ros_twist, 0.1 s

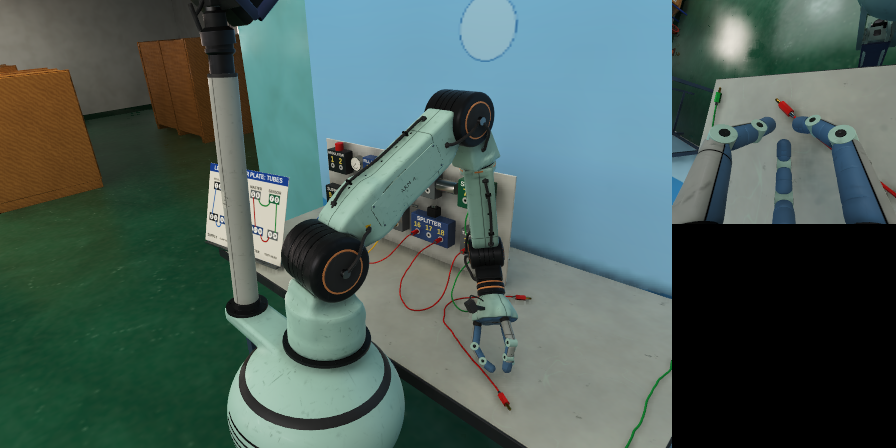R 292 -187 53, -50 -52 -69, 26 67 -69, 23, tips 0 -20 147, 17 10 147, -17 10 147. Base. Camera -413 -542 738, 57 71 -41, 76 -65 -7

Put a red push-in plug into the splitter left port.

twist: {linear: {x: -0.076, y: -0.069, z: -0.096}, angular: {x: 0.00, y: 0.00, z: -0.05}}
gripper: {position: 0.024}
thumb: {thumb_x: 0.000, thumb_y: 0.000, thumb_z: 0.000}
index: {index_x: 0.000, index_y: 0.000, index_z: 0.000}
middle: {middle_x: 0.000, middle_y: 0.000, middle_z: 0.000}
cmd_vel: {linear: {x: 0.000, y: 0.000}, angular: {z: 0.00}}
